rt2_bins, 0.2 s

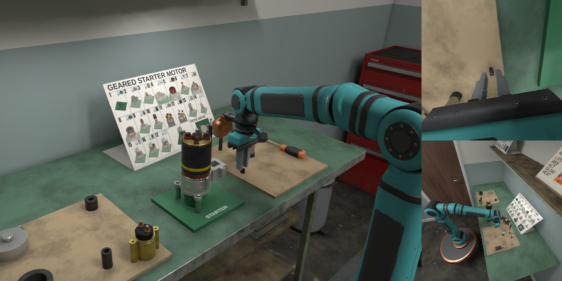R 558 -216 40, 0 0 -100, 12 99 0, 20. Base. Camera 8 739 654, 52 -73 -44, -80 -59 4

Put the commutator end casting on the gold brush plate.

0 128 128 124 128 128 128 210 128 128 128
